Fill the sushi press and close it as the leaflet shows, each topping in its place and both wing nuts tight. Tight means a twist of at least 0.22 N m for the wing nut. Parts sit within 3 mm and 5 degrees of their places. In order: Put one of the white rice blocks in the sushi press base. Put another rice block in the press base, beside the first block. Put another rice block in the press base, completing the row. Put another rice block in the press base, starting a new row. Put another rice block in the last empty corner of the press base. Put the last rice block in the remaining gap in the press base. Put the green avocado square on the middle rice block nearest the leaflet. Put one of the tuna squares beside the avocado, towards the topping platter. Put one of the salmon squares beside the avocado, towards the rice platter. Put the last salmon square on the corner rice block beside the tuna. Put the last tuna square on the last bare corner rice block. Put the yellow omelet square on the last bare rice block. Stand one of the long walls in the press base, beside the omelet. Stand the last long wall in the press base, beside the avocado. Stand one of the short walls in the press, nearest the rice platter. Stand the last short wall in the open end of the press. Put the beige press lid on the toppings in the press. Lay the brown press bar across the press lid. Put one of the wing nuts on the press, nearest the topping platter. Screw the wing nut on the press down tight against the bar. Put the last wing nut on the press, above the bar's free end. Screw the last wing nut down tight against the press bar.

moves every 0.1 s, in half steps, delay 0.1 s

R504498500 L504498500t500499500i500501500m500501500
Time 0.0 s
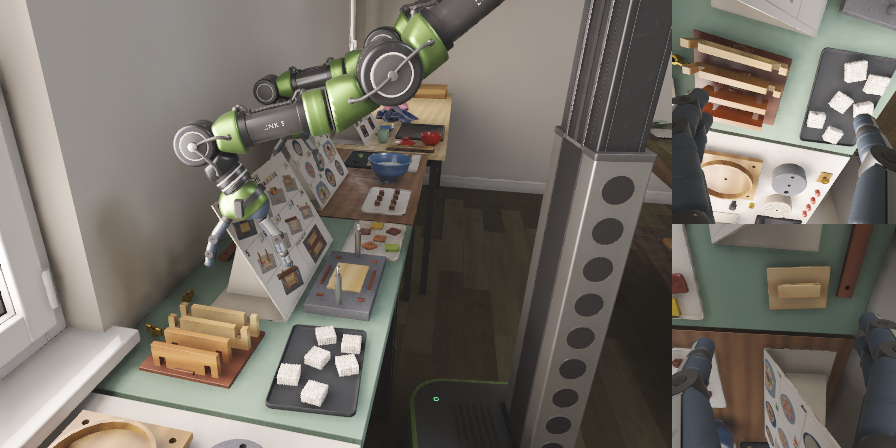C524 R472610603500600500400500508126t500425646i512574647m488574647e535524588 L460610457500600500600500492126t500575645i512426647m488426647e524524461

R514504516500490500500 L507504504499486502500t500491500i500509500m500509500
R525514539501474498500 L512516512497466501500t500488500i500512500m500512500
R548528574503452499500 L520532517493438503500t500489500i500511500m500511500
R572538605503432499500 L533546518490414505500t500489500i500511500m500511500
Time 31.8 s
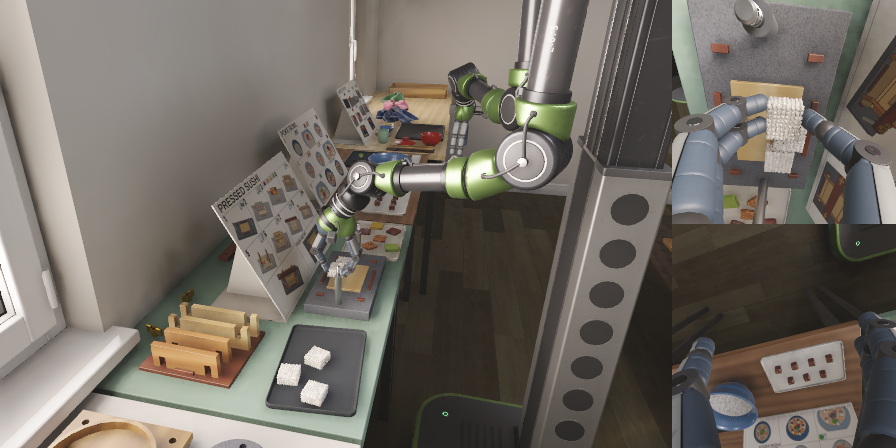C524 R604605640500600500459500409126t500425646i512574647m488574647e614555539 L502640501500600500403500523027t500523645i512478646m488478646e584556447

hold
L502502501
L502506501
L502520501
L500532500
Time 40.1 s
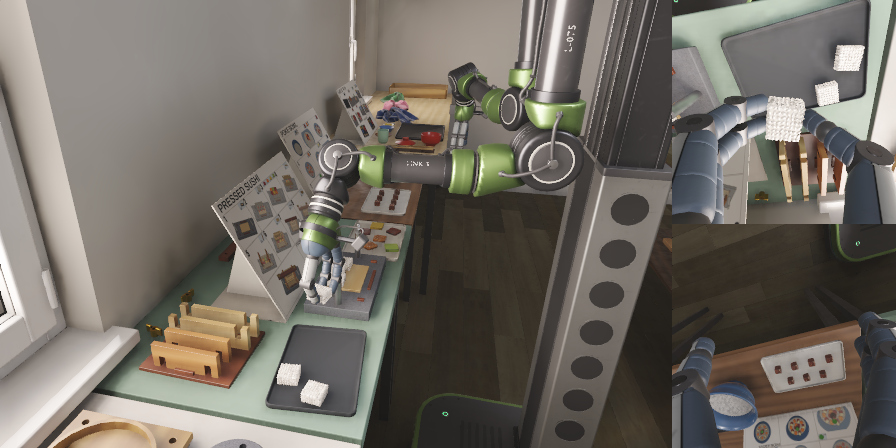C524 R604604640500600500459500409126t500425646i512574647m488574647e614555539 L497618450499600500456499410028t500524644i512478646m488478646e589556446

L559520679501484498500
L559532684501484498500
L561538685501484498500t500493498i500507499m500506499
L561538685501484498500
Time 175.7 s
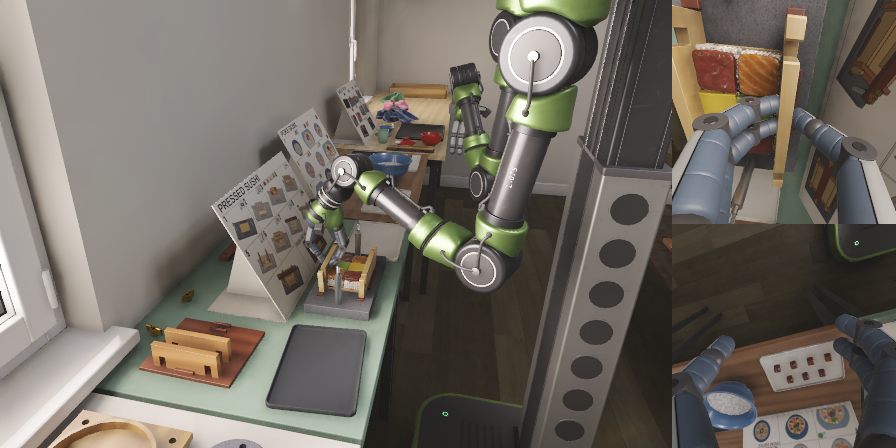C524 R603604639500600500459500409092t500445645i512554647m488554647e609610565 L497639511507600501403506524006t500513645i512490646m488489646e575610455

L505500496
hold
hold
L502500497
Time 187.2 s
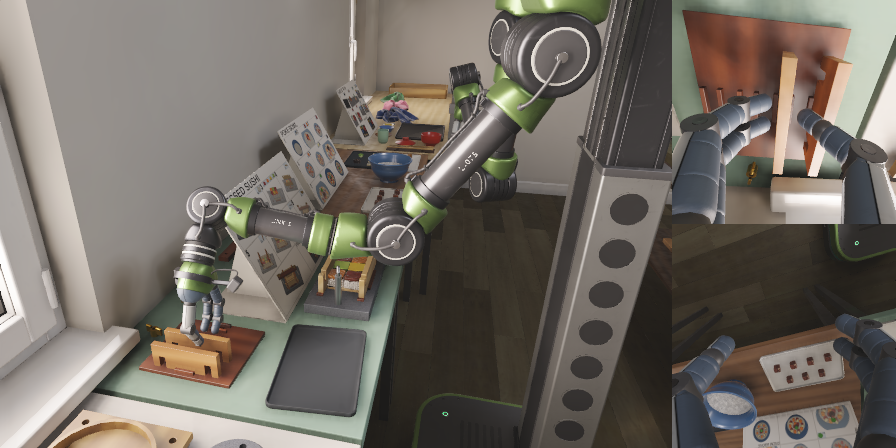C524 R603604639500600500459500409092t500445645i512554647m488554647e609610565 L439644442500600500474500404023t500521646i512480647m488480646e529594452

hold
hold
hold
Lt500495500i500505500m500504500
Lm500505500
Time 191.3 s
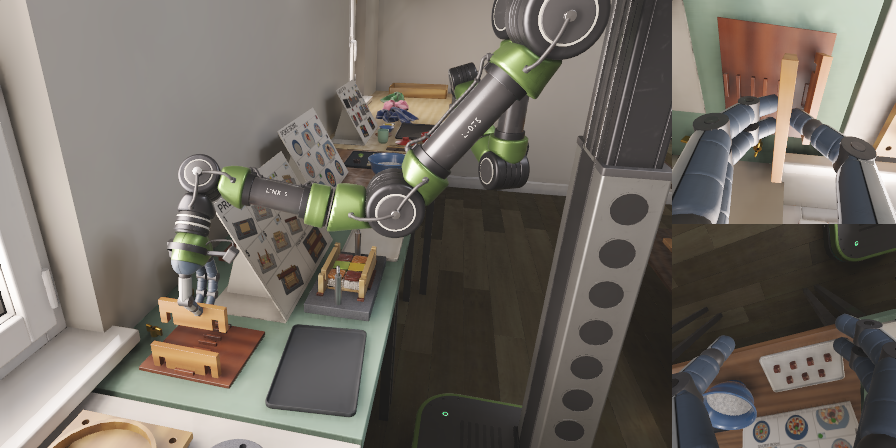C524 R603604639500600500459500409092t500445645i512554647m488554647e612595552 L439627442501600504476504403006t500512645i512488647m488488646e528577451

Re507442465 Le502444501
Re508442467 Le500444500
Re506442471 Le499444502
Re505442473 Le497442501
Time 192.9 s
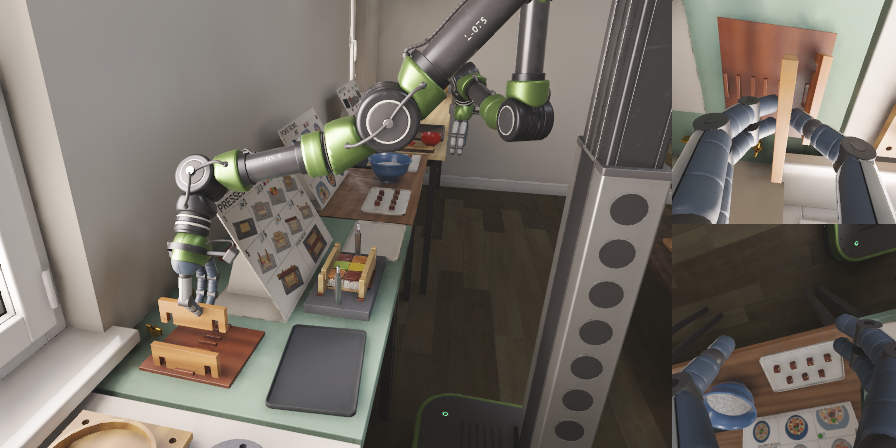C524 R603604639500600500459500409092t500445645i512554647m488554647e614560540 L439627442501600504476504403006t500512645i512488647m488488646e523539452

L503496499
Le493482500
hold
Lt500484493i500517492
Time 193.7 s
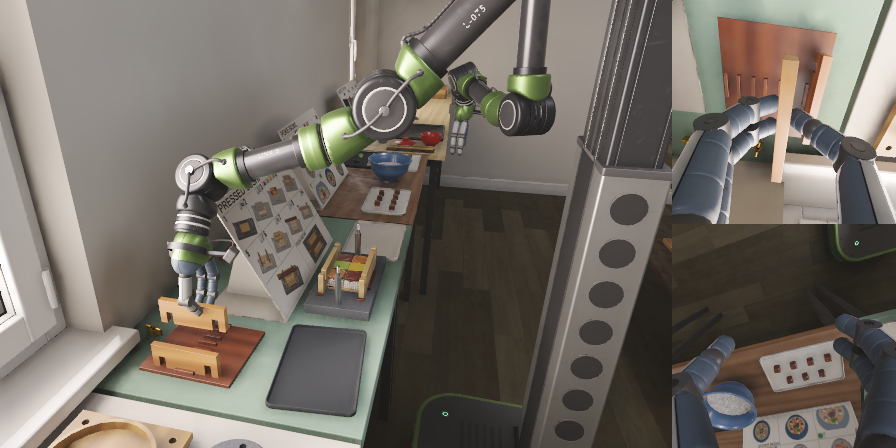C524 R603604639500600500459500409092t500445645i512554647m488554647e614558539 L439626443501600504476504403006t500512645i512489647m488488646e523537452

L580442553
R503498499 L611436575
L634436591
L646436599
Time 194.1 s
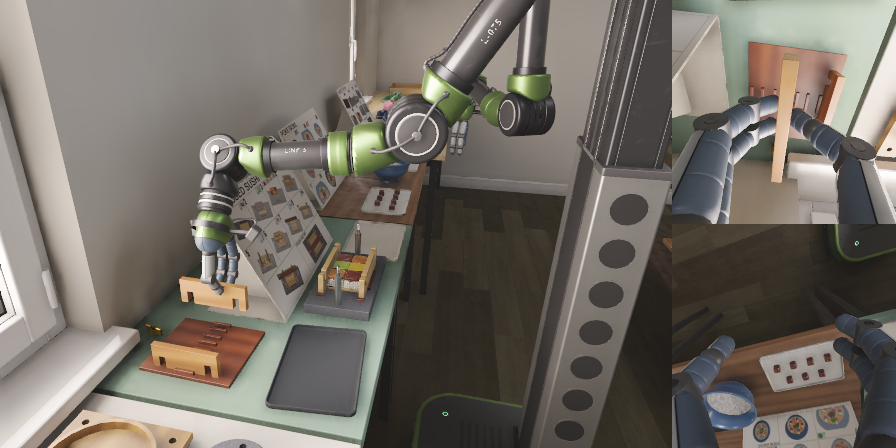C524 R603604639500600500459500409092t500445645i512554647m488554647e614558539 L453617453500600503476503403006t500512645i512489647m488488646e542549454

L651438602
L653438603
L651440602
L651440602502500501500
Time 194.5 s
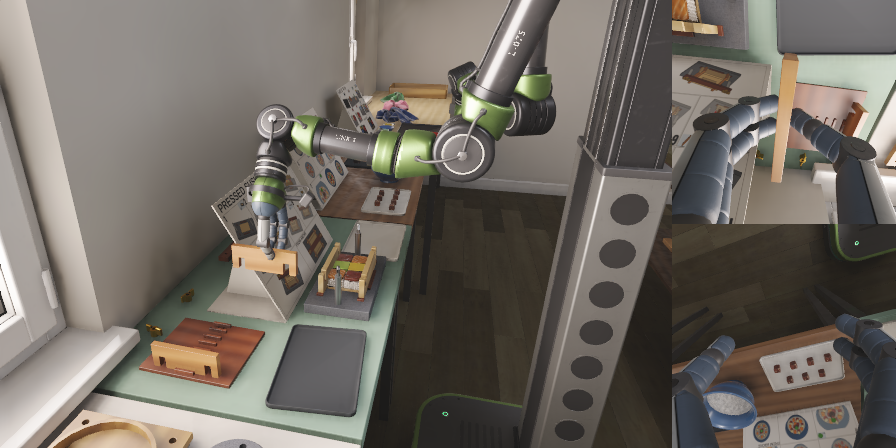C524 R603604639500600500459500409092t500445645i512554647m488554647e615558539 L476608469500600503476503403006t500512645i512489647m488488646e562556455

L654440601508500510500
L653450598515500518500
L645488593517500515500
L627536580512500507500
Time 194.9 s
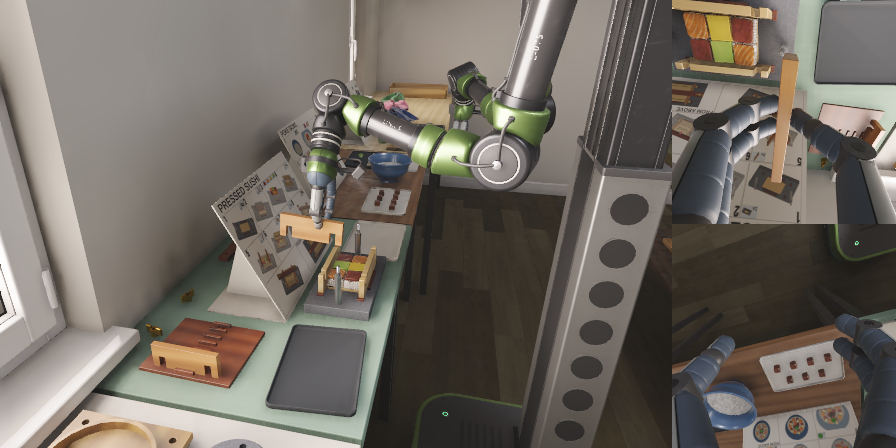C524 R603604639500600500459500409092t500445645i512554647m488554647e615558539 L499600486492599508476506403006t500512645i512489647m488488646e579559451

L586590555498500492500
L546626533488500481500
L518626516488498481500
L506604506
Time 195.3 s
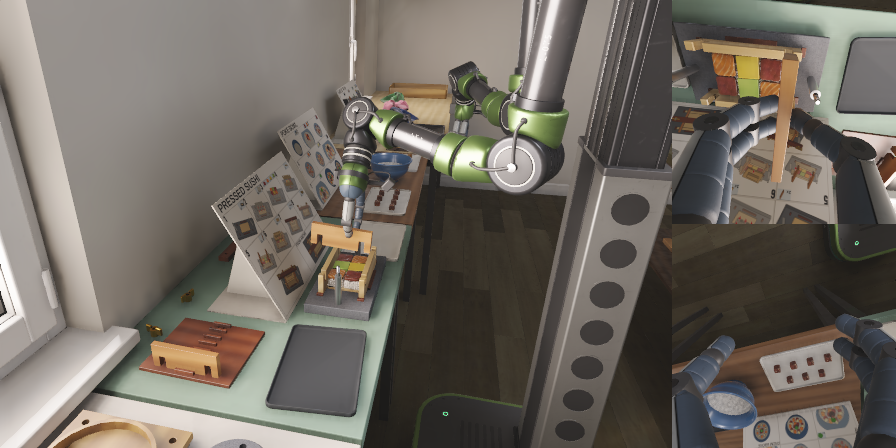C524 R603604639500600500459500409092t500445645i512554647m488554647e615558539 L510616493498600505476504403006t500512645i512489647m488488646e580559451

L504570500
L504542498
L504522498
L504512498
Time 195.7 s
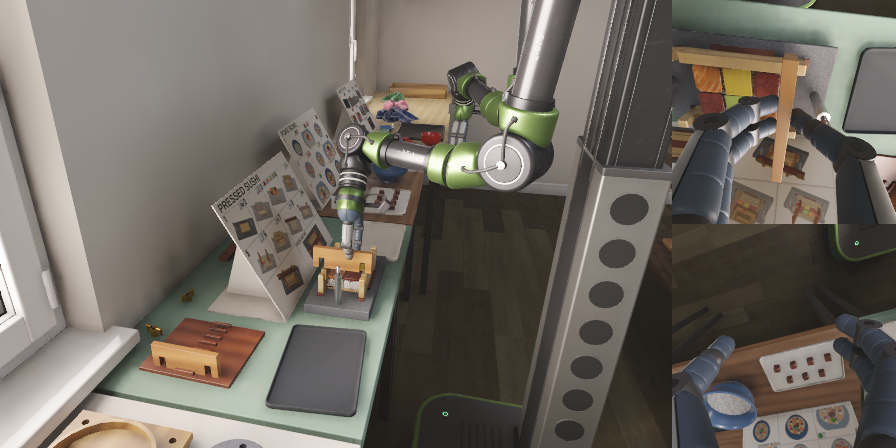C524 R603604639500600500459500409092t500445645i512554647m488554647e615558539 L510626493500600504477504403006t500512645i512489647m488488646e579559452

L501506498
hold
hold
hold
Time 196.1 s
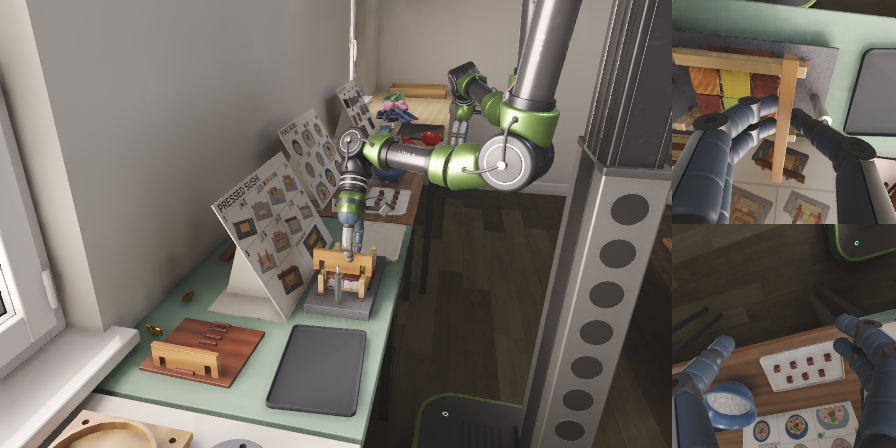C524 R603604639500600500459500409092t500445645i512554647m488554647e615558539 L510627493500600504477504403006t500512645i512489647m488488646e579559452

hold
L505516499496500500500
L505530499493498500500
L504538500
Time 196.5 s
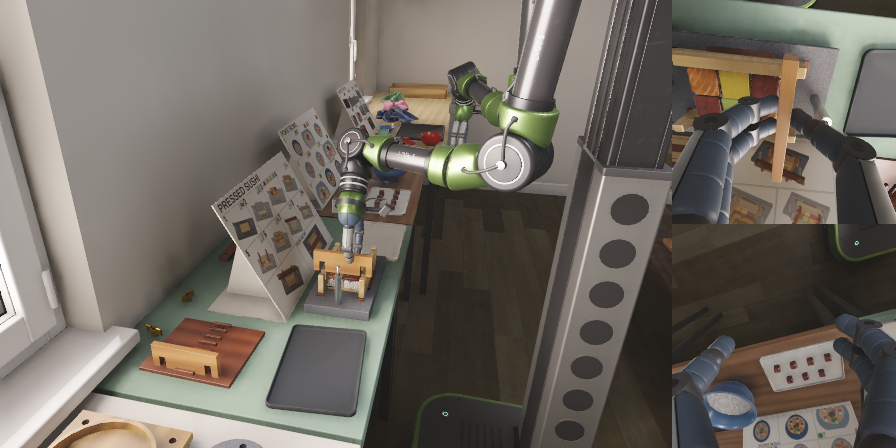C524 R603604639500600500459500409092t500445645i512554647m488554647e615558539 L511629493501600502477502403006t500512645i512489647m488488646e578559452

L503534499495498501500
L503522499
Lm500516492
hold
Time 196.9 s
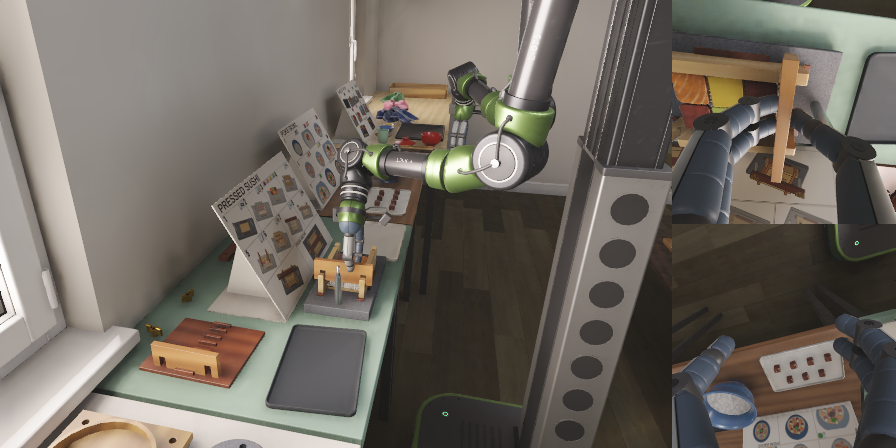C524 R603604639500600500459500409092t500445645i512554647m488554647e615558539 L511633493500600500478500402006t500512645i512489647m488488646e577559454

hold
L501500498
hold
hold
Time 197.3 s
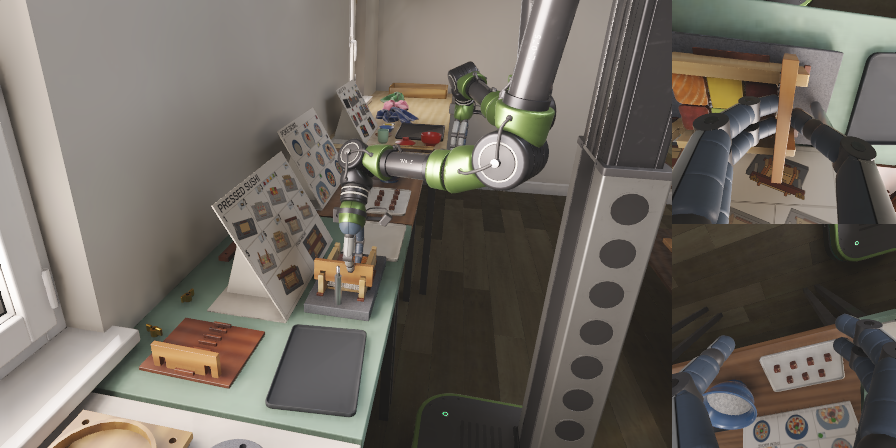C524 R603604639500600500459500409092t500445645i512554647m488554647e615558539 L511633493500600500478500402006t500512645i512489647m488489646e577559454

L501500498
L501502498498502499500
L501506498
L503508499
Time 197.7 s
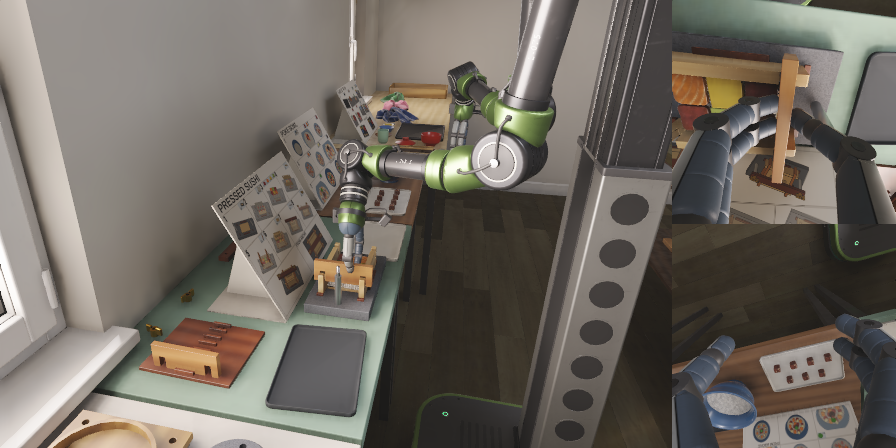C524 R603604639500600500459500409092t500445645i512554647m488554647e615558539 L511634493500600499478499403006t500512645i512489647m488489646e576559454

L503508499
L503508499
hold
hold
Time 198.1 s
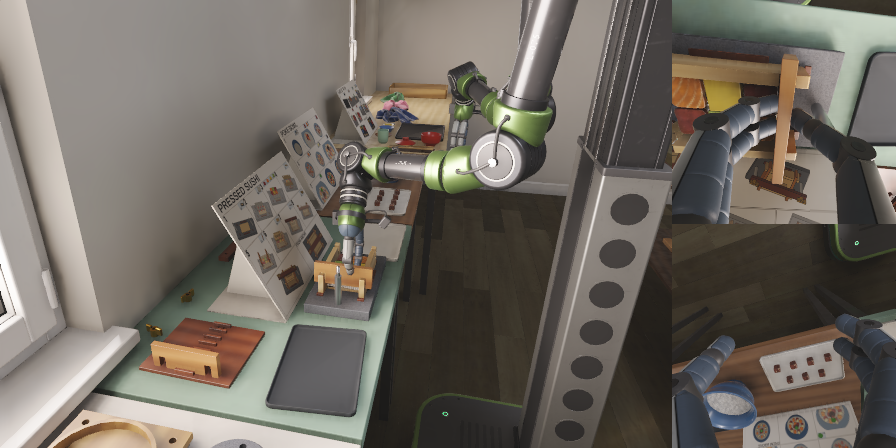C524 R603604639500600500459500409092t500445645i512554647m488554647e615558539 L511635494501600499477499403006t500512645i512489647m488489646e576559454

hold
L501500498
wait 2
L502510497
L502522497
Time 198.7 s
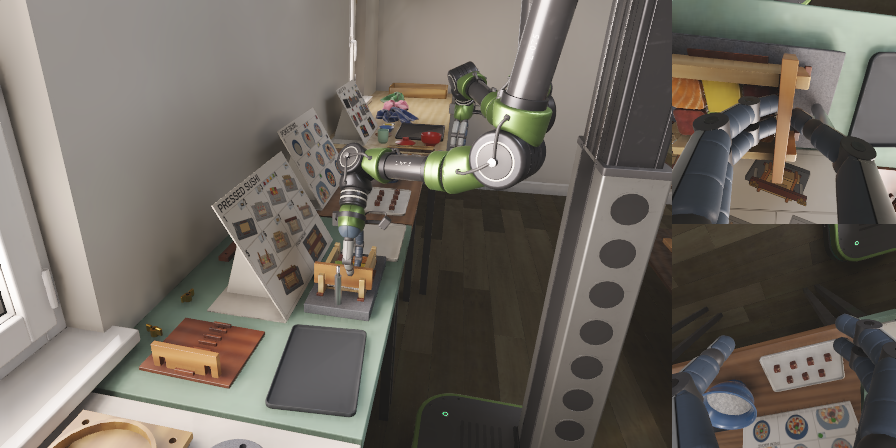C524 R603604639500600500459500409092t500445645i512554647m488554647e615558539 L511636493501600499477499403006t500512645i512489647m488489646e576559454

L502528497
L501524498
L501516498
hold
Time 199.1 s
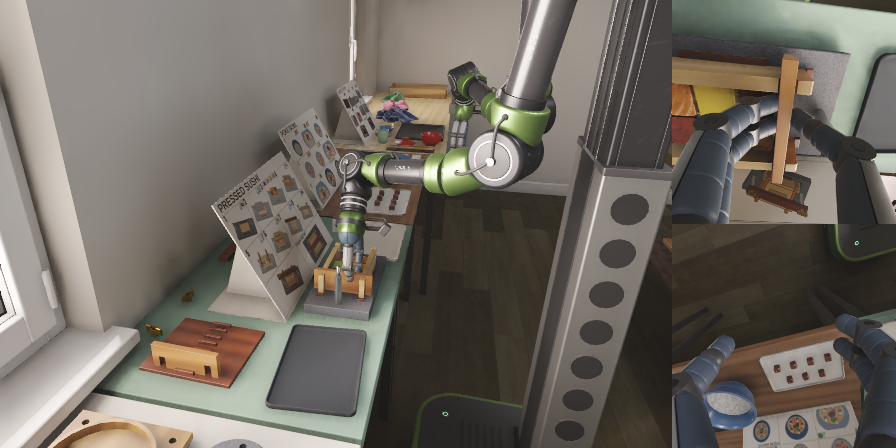C524 R603604639500600500459500409092t500445645i512554647m488554647e615558539 L511640493501600499477499403006t500512645i512489647m488489646e575559455

hold
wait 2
Lt500488495i500513495m500512495
Lt500496499i500504499m500504499
Lt500501500i500499500m500499500
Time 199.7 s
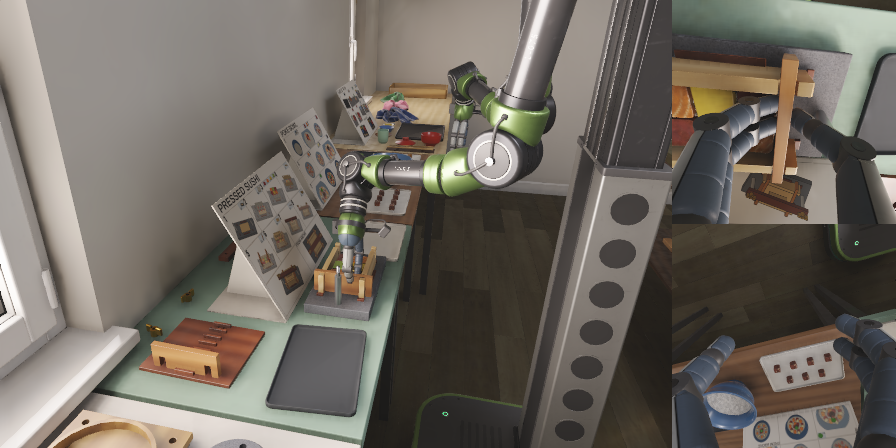C524 R603604639500600500459500409092t500445645i512554647m488554647e615558539 L511640493501600499477499403006t500512645i512489647m488489646e575558455

Lt500502500i500498500m500498500
Lt500503500i500496500m500497500
Lt500503500i500496500m500496500
Lt500504500i500494500m500496500
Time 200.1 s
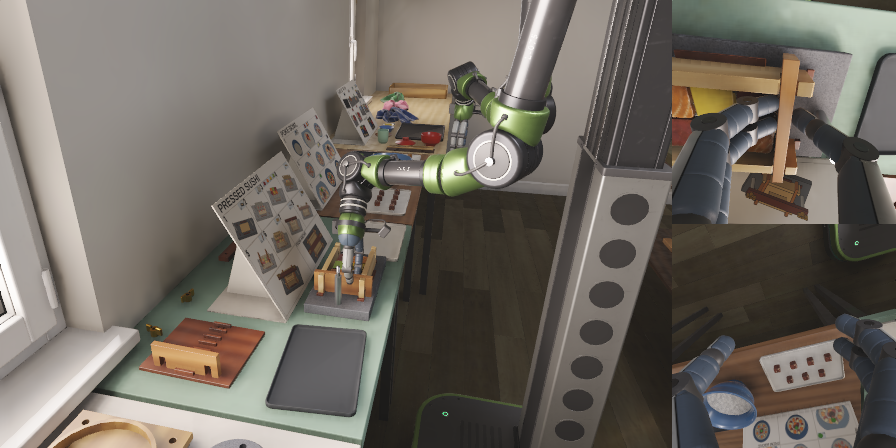C524 R603604639500600500459500409092t500445645i512554647m488554647e615558539 L511640493501600499477499403012t500516646i512486647m488486646e575558455

Li500494500
Li500495500
Li500496500
hold
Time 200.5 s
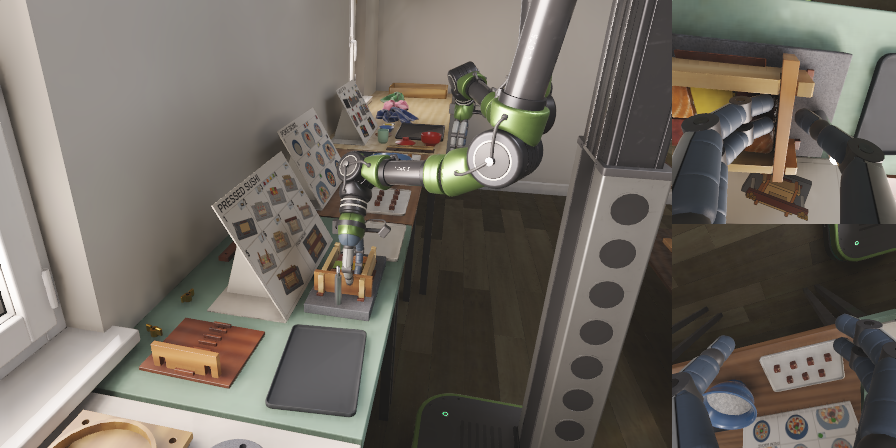C524 R603604639500600500459500409092t500445645i512554647m488554647e615558539 L511640493501600499477499403020t500519646i512481646m488483646e575558455

hold
L503496499i500500501m500499501
L503482499
L501464498i500502500
L501440498
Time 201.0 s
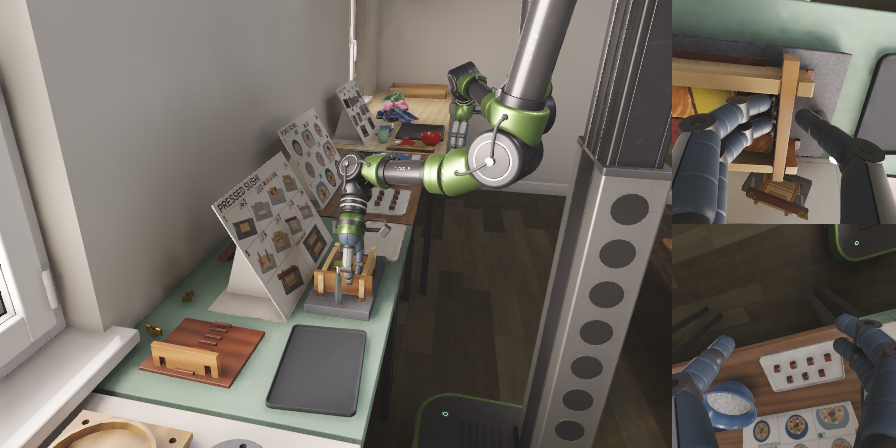C524 R603604639500600500459500409092t500445645i512554647m488554647e615558539 L511639493501600499477499403021t500519646i512480647m488482647e576559455

L497422493
L479400480i500501500
L456392461i500501500
L421414433
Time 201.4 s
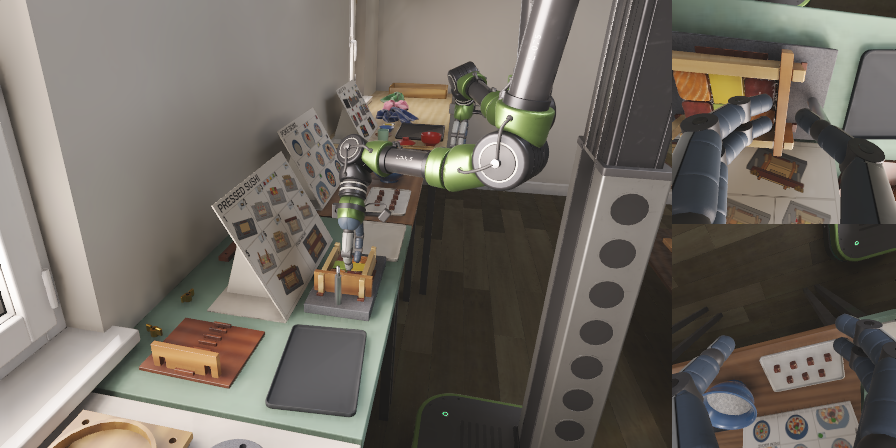C524 R603604639500600500459500409092t500445645i512554647m488554647e615558539 L509626492500600499477499403020t500519646i512481647m488482647e577559453

L394450409500502500500
L374484395
L365504387
L362512385499502502500
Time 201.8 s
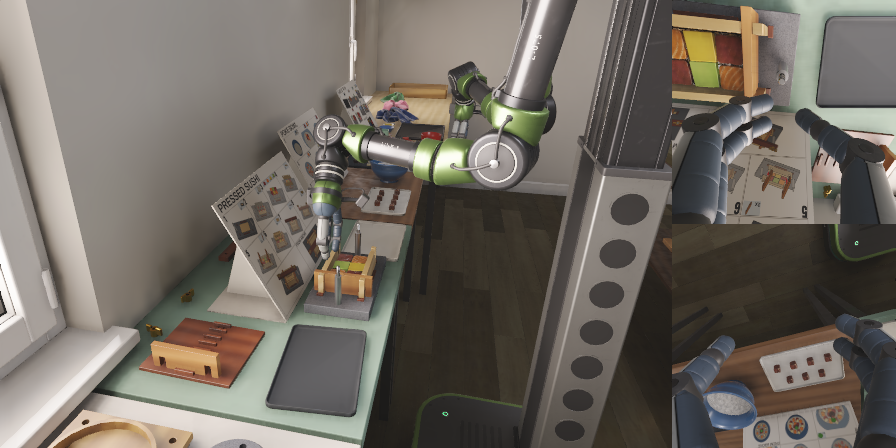C524 R603604639500600500459500409092t500445645i512554647m488554647e615558539 L492618479501600500477500403020t500519646i512482647m488482647e570558454

L363516383
L363516383499504502500
L363516383
L361516382
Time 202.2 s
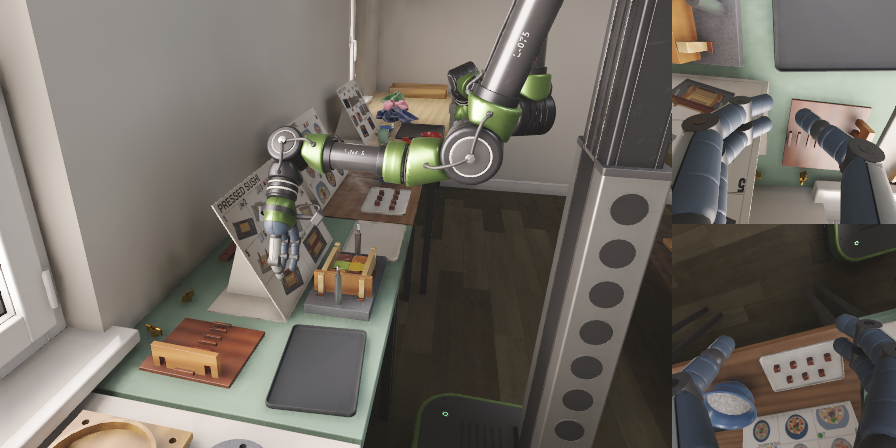C524 R603604639500600500459500409092t500445645i512554647m488554647e615558539 L470621461501600500475500403020t500519646i512482647m488482647e554554455

L363518383501502503500
L367516388
L376514396500502504500
L398510414
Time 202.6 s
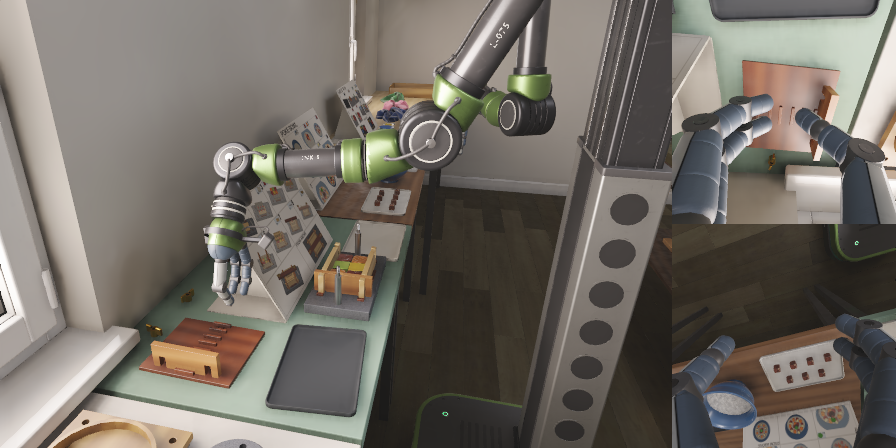C524 R603604639500600500459500409092t500445645i512554647m488554647e615558539 L448624443501600500474501403020t500519646i512482647m488482647e533545451

L425508435
L456504461
L479500480
hold
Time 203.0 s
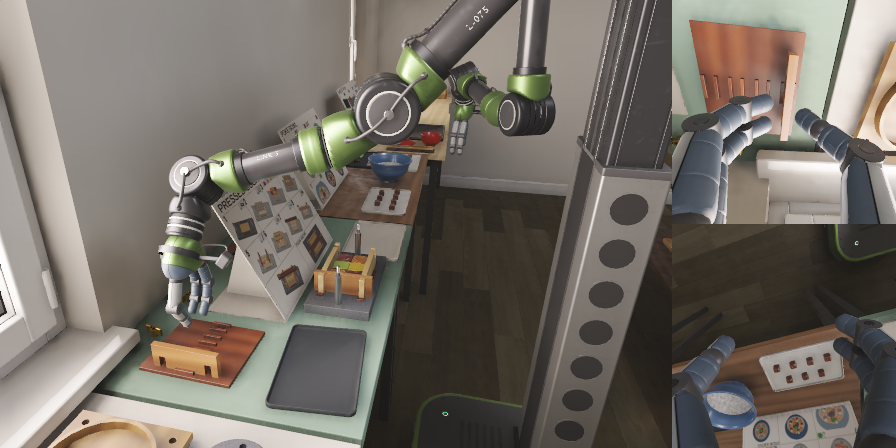C524 R603604639500600500459500409092t500445645i512554647m488554647e615558539 L436625432500600500474500403020t500519646i512482647m488482647e520535448

hold
L503498499500500500500
L502498501
hold
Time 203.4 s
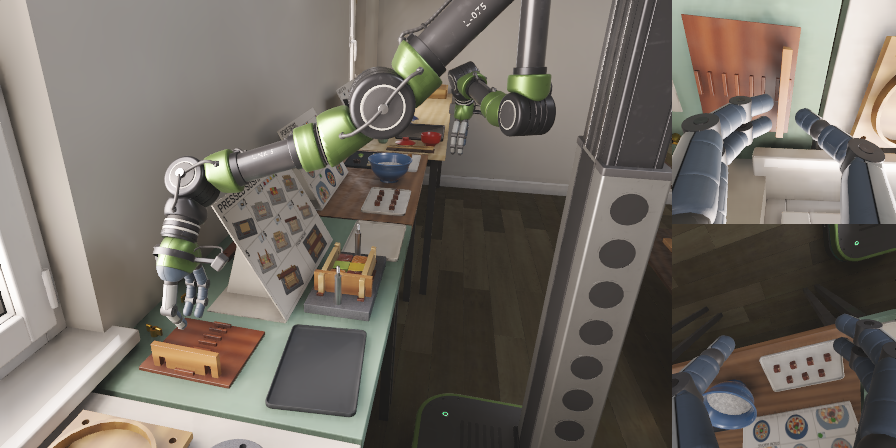C524 R603604639500600500459500409092t500445645i512554647m488554647e615558539 L436625432500600500474500403020t500519646i512482647m488482647e520535448

hold
hold
hold
Le500506500
Le504514500
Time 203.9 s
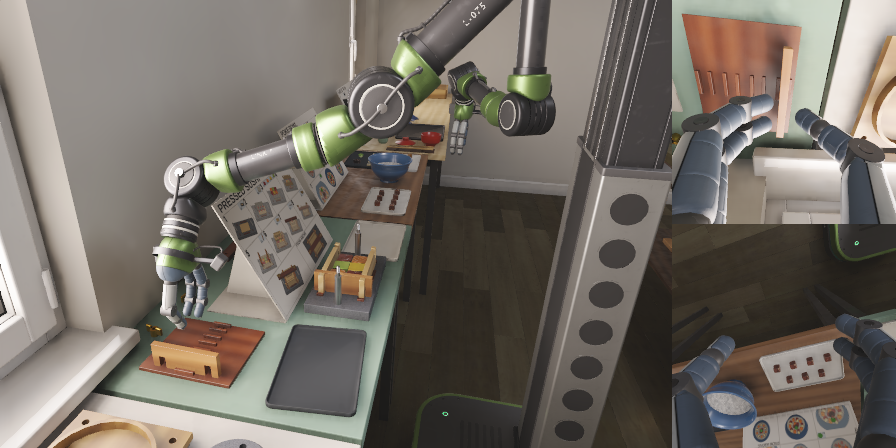C524 R603604639500600500459500409092t500445645i512554647m488554647e615558539 L436625432500600500474500404020t500519646i512482647m488482647e520535448

R502498501e500518504 Le509524501
Re500522504 L503496499e512532500
Re499528506 Le514540499
R503498499e500534507 Le514546499
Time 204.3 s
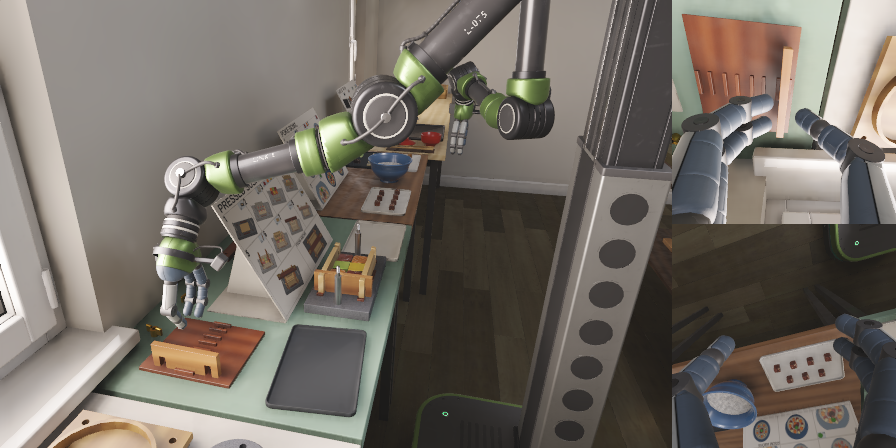C524 R603604639500600500459500409092t500445645i512554647m488554647e614561540 L436625432500600500474500404020t500519646i512482647m488482647e522540448

Re499540509 Le514550499
Re498544511 Le514554499
Re499550513 Le512556500
Re498554515 Le512560500
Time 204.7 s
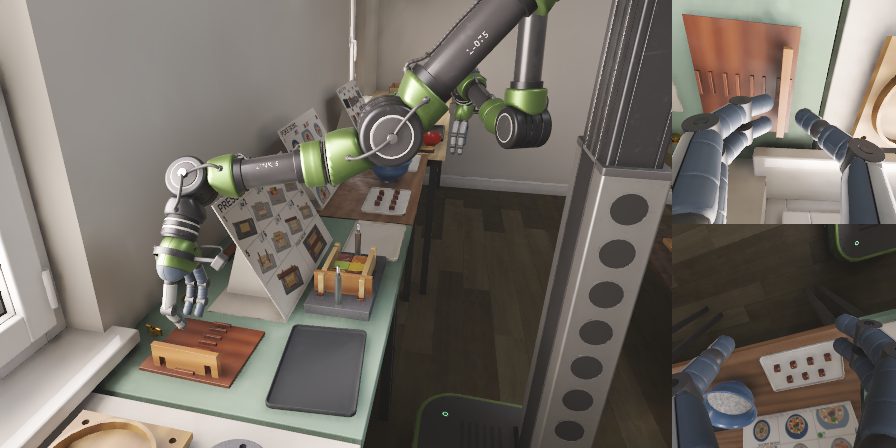C524 R603604639500600500459500409092t500445645i512554647m488554647e614568541 L436625432500600500474500404020t500519646i512482647m488482647e525548448

Re496556518 Le510562499
Re496558521 Le507562500
Re495560523 Le504560500
Re496560526 Le503560499
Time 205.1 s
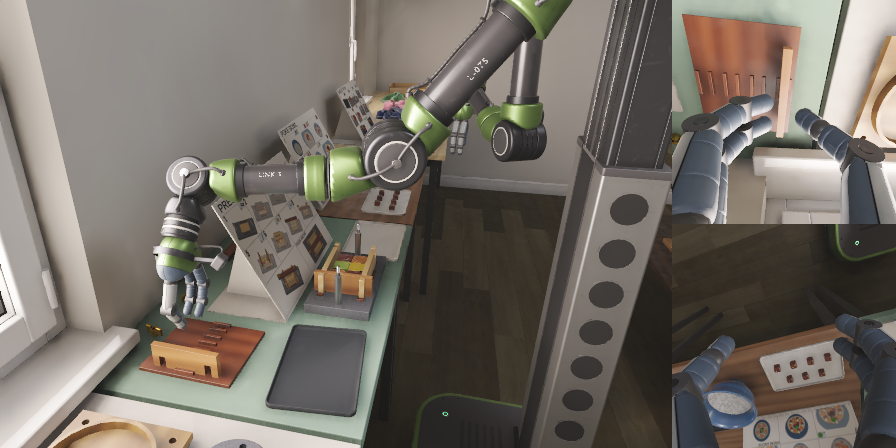C524 R603603639500600500459500409092t500445645i512554647m488554647e614577544 L436625432500600500474500404020t500519646i512482647m488482647e526558448

Re495560527 Le502558501
Re494560529 Le500558500
Re495560532 Le498556499
Re494560534 Le497556501
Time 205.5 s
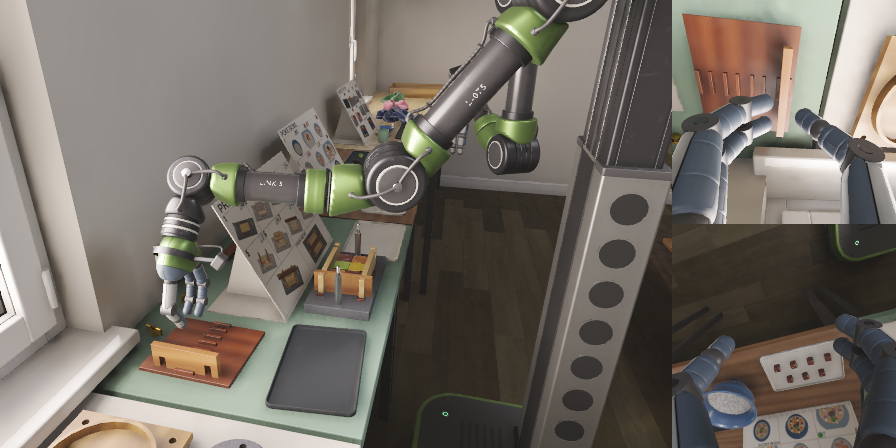C524 R603604639500600500459500409092t500445645i512554647m488554647e613586548 L436625432500600500474500404020t500519646i512482647m488482647e527568448

Re493560535 Le496554500
Re493558538 Le495552501
Re492558540 Le493550500
Re491556541 Le493550500
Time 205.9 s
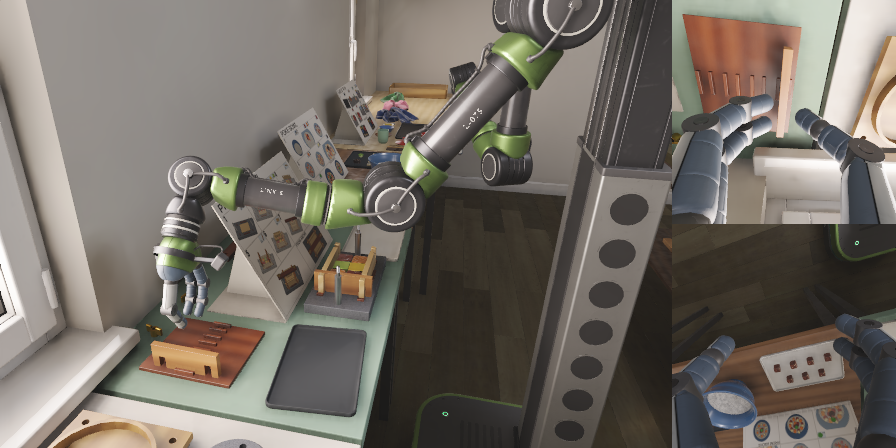C524 R603603639500600500459500409092t500445645i512554647m488554647e612596553 L436625432500600500474500404020t500519646i512482647m488482647e527577448

Re490556543 Le490550501
Re492554544 Le490548501
Re491548541 Le490542501
Re493540535 L501500498e490534501
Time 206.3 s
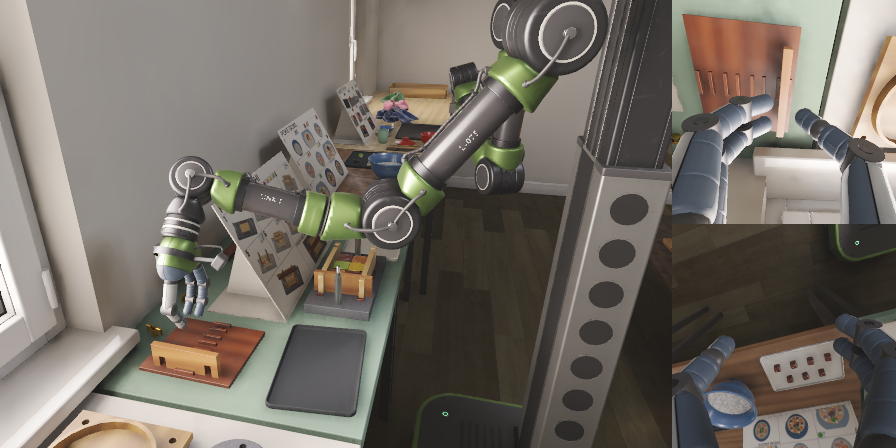C524 R603603639500600500459500409092t500445645i512554647m488554647e610604559 L436625432500600500474500404020t500519646i512482647m488482647e526585448

Re493532531 Le491528499
R501502498e494526525 Le493522500
Re495520520 L503500499
hold
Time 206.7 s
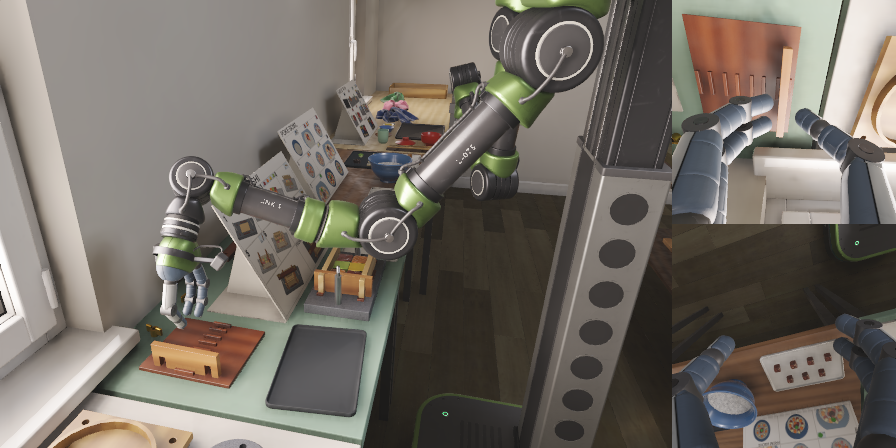C524 R603604639500600500459500409092t500445645i512554647m488554647e609609564 L436625432500600500474500404020t500519646i512482647m488482647e525589448

hold
hold
R503500499
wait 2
L503520499t500502500i500498500m500498500
L503540499
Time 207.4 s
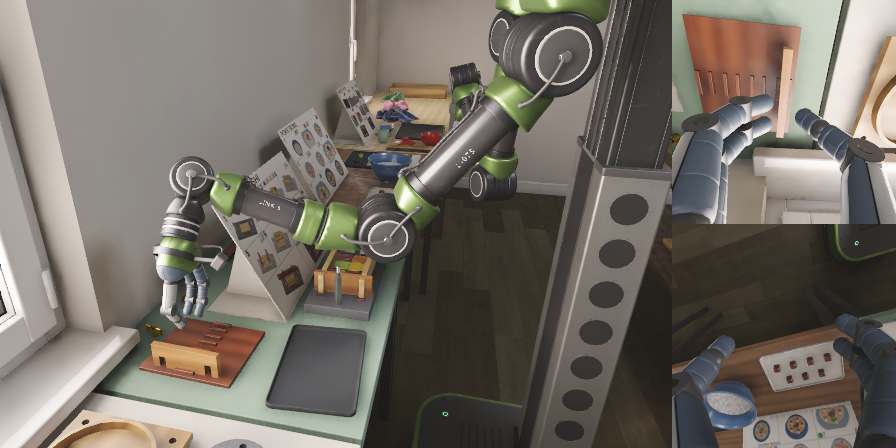C524 R603604639500600500459500409092t500445645i512554647m488554647e609610564 L436625432500600500474500404020t500519646i512482647m488482647e525590448

L504552498
L504552498
L504538498
L503524499
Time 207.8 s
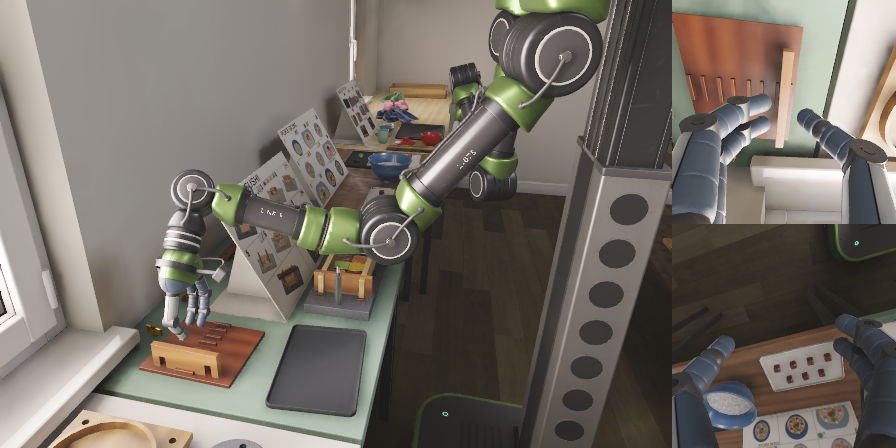C524 R603604639500600500459500409092t500445645i512554647m488554647e609610564 L436633432500600500474500404024t500521646i512480647m488480647e526591448

hold
hold
L501502498
hold
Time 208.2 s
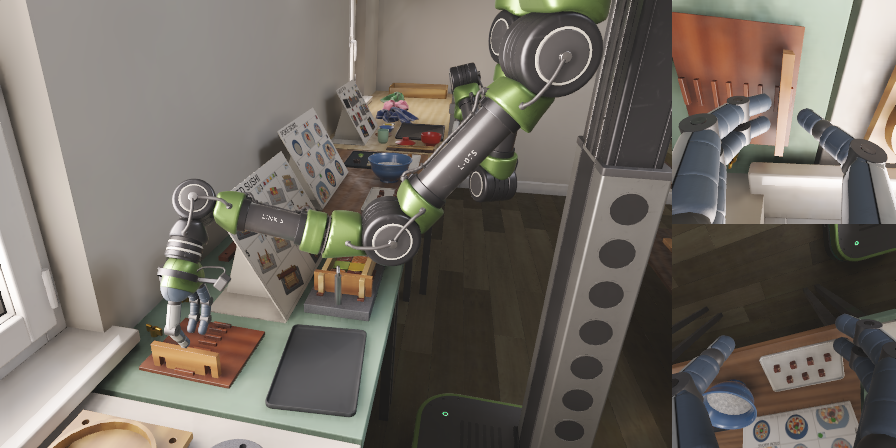C524 R603604639500600500459500409092t500445645i512554647m488554647e609610564 L436635432500600500474500404024t500521646i512480647m488480647e526591448

L501500498
hold
L502502501
L502520501
L502540501
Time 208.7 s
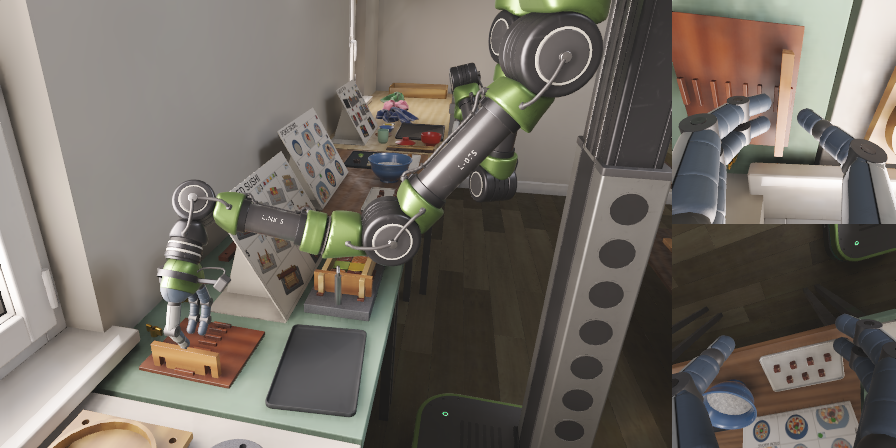C524 R603604639500600500459500409092t500445645i512554647m488554647e609610564 L436635432500600500474500404024t500521646i512480647m488480647e526591448

L501550498
L501548498
L501534498
hold
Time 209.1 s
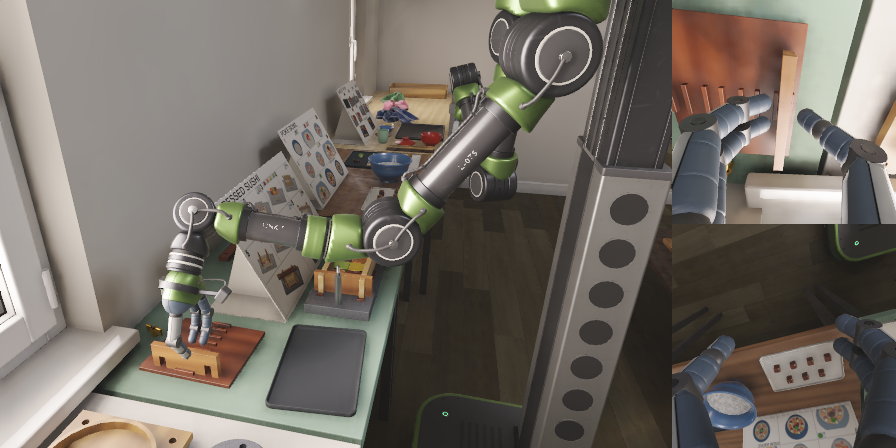C524 R603604639500600500459500409092t500445645i512554647m488554647e609610564 L436643432500600500474500403024t500521646i512480647m488480647e527592448

hold
hold
hold
Lt500495500i500504500m500505500
Li500505500m500506500
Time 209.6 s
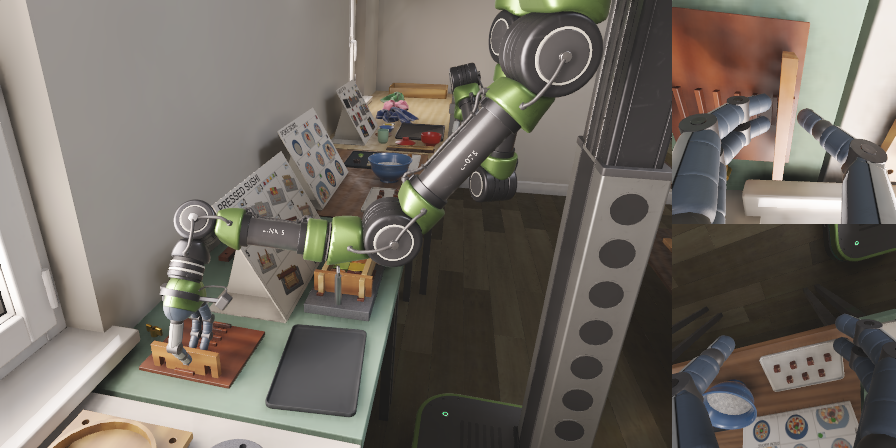C524 R603604639500600500459500409092t500445645i512554647m488554647e609610564 L436644432500600500474500404024t500521646i512480647m488480647e527592448

Lt500494500i500505500m500506500
Lt500494500i500505500m500507499
Lt500494500i500505500m500506500
Lt500494500i500505500m500506500
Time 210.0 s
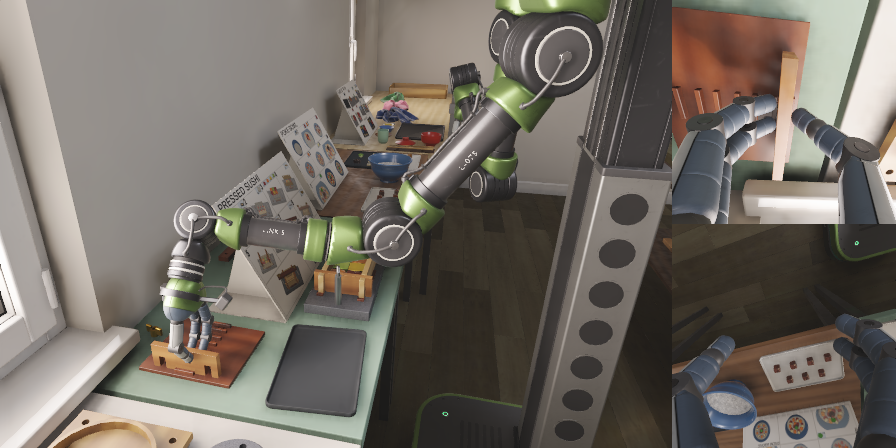C524 R603604639500600500459500409092t500445645i512554647m488554647e609610564 L436645432500600500474500404010t500514646i512486647m488487647e527592448

Lt500498499i500501499m500502499
Lt500492496i500506497m500507496
Lt500485492i500511495m500512494
Lt500480490i500515494m500516493
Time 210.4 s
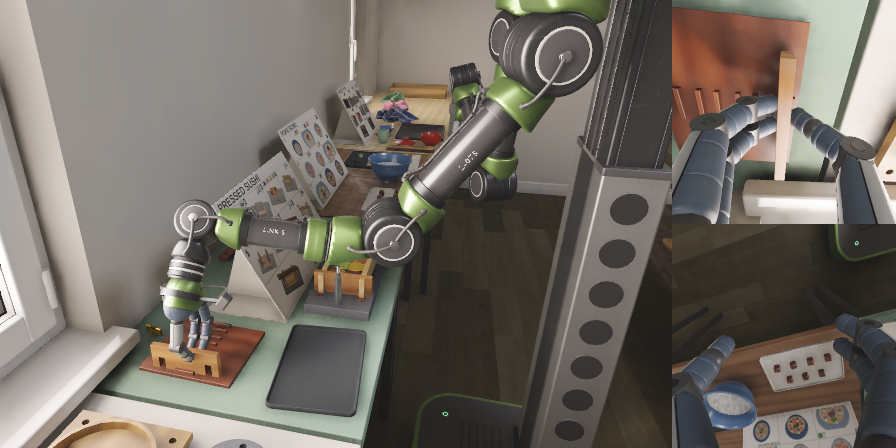C524 R603604639500600500459500409092t500445645i512554647m488554647e609610564 L436645432500600500474500404007t500512645i512487646m488488647e527592448

L503494499
L503476499t500482491m500516493
L503456499500496500500
L508444502501480505500
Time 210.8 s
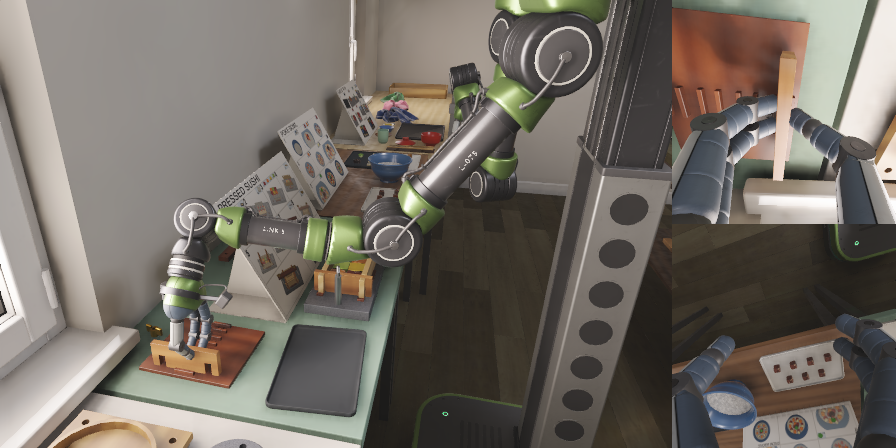C524 R603604639500600500459500409092t500445645i512554647m488554647e609610564 L436642432500600500474500403006t500511645i512488646m488488647e527592448

L515440509503458514500
L530442520508434529500
L542446531516418543500
L554454538526408553500
